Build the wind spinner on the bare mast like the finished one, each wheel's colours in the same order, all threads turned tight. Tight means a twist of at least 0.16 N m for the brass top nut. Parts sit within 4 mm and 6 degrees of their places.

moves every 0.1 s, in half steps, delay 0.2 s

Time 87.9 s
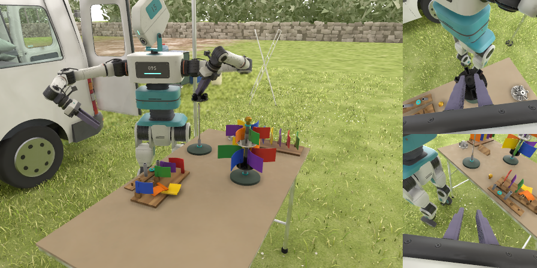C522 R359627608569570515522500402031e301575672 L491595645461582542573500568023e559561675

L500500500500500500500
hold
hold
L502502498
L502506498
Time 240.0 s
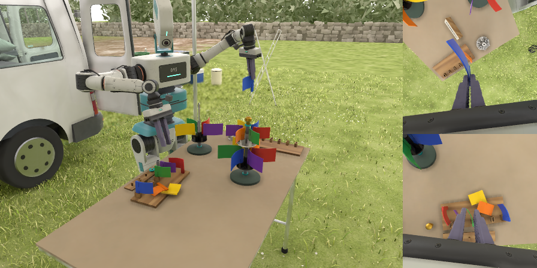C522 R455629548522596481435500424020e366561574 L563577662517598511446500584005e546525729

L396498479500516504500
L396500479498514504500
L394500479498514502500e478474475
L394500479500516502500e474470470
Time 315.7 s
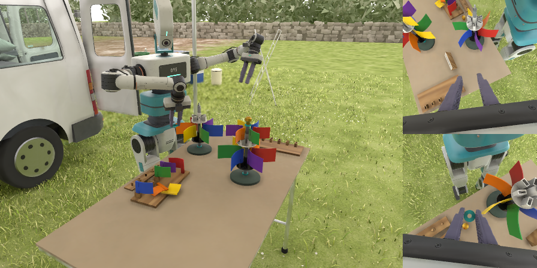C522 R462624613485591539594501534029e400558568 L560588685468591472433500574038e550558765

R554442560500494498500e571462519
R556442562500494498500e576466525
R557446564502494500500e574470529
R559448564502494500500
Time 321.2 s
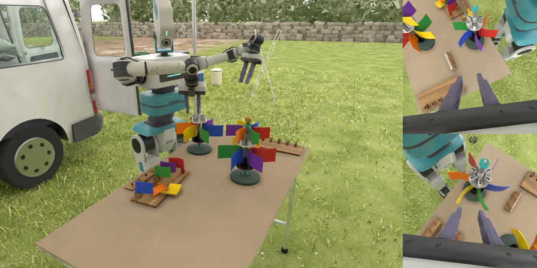C522 R482610604503593536599502487043e404549570 L560588685468591472433500574038e550558765

R464520444496534502500e442514496
R464522442496536502500e444510500
R466520444496536502500
R464520444496534502500
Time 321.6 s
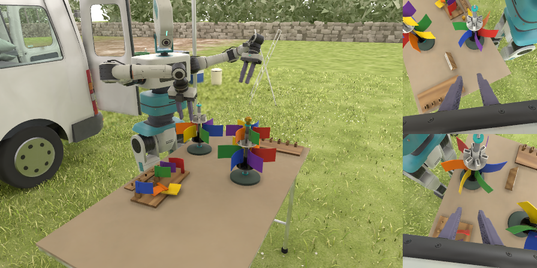C522 R474615591511594531592502461043e390551570 L560588685468591472433500574038e550558765

R464520442496534502500
R464520442496536504500
R464520444496536504500
R464520444496534502500
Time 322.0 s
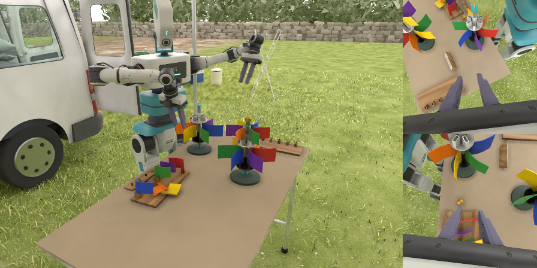C522 R466619578517595525578502437043e379554571 L560588685468591472433500574038e550558765

R462520442496534504500
R462520442496536504500
R464520442496536504500
R462520442498534504500
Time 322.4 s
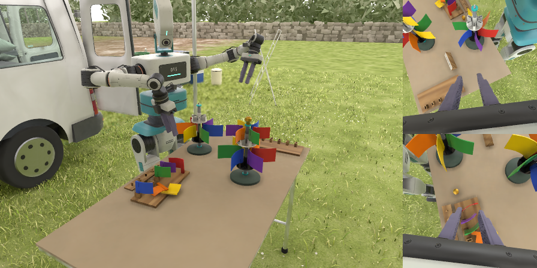C522 R459623567520596518560502420043e372557572 L560588685468591472433500574038e550558765

R462520442498534504500e475506510
R462522444498536504500e477504510
R462520444498536504500e482504507
R462520442498536504500
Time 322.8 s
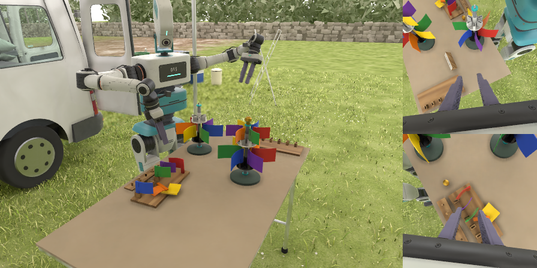C522 R450629553522597510533503406043e365560575 L560588685468591472433500574038e550558765

R462520442498534504500
R460522445498534506500
R460524445498536506500
R462526444498536504500
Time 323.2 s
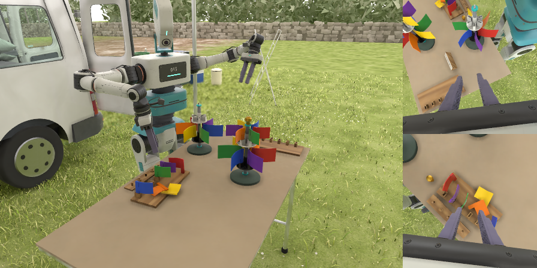C522 R441633540520598504506503400043e362561576 L560588685468591472433500574038e550558765

R460530443498536504500
R460532443498534504500
R462540444498534504500
R464548448496532504500
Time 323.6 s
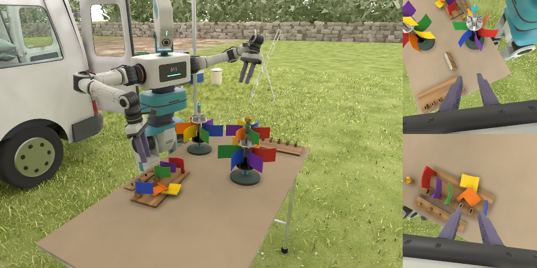C522 R432639528517598498478502402043e363563575 L560588685468591472433500574038e550558765

R473552464498524504500
R485548481498512502500
R495528492
hold
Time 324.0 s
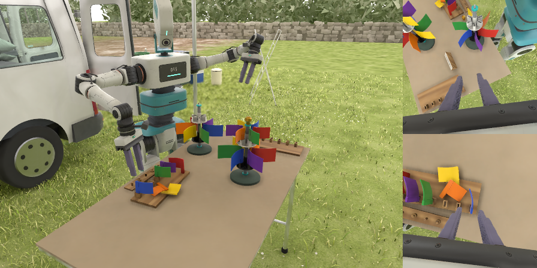C522 R425650518514599494458501409043e365565574 L560588685468591472433500574038e550558765

R500500500500500500500
hold
hold
R502518500500500500477e508498497
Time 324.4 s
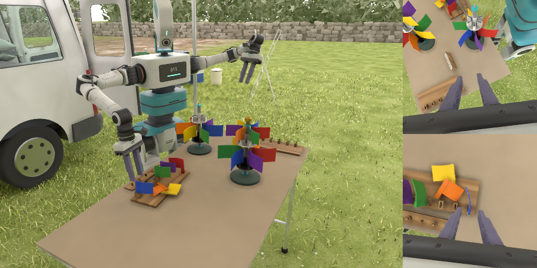C522 R425652518513599494458500409043e365566574 L560588685468591472433500574038e550558765

R504536500e514498495
R502542500500502502500e516508493
R500540502e512512495
R500524500e504504500
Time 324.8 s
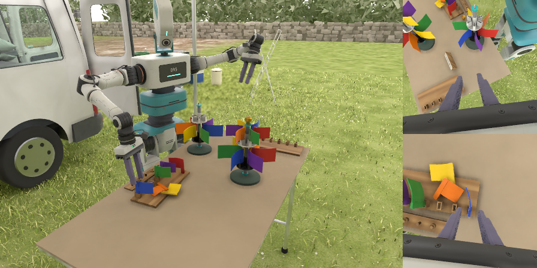C522 R425658518513599494458500409043e367566573 L560588685468591472433500574038e550558765

hold
hold
hold
hold
hold
